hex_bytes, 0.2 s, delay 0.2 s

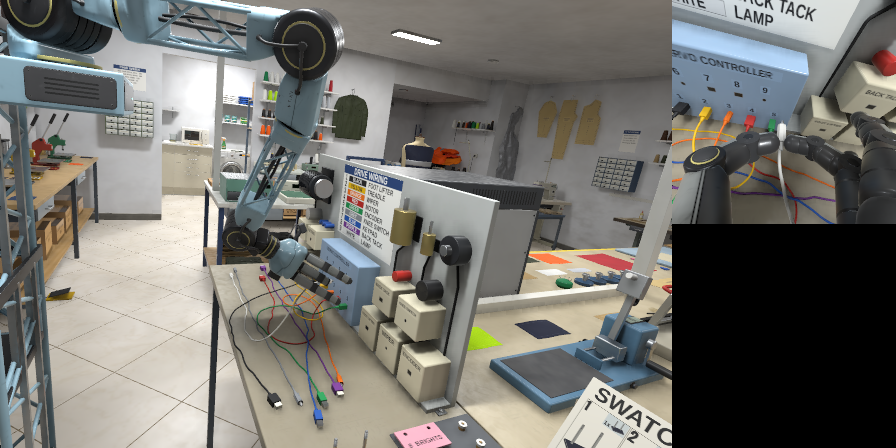R 12 409 998, 79 53 31, 45 -16 -88, 4, tips 0 -18 160, 30 95 176, 0 10 161, -30 97 176. Base. Camera 565, 3 24 97, 99 -11 0

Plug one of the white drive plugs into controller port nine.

8227748FA7B37E0818FFF8008008008008008008008008008007F3801800800800
